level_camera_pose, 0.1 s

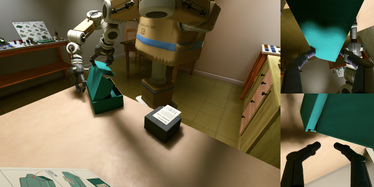R -341 404 653, 14 86 -50, 75 -42 -51, 30, tips 0 -23 146, 0 23 147. L -210 257 688, -39 80 46, -86 -14 -49, 55, tips 0 37 146, 0 -35 147. Base. Camera 465, 1 54 84, 100 -2 0
R415601413514586450575458449030t500500500i500500500 L448564422461580546414486451055t500500500i500500500 B500500500

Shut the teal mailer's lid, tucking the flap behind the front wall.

Rt500499500 L450571423462580547414487451057t500500499i500499500
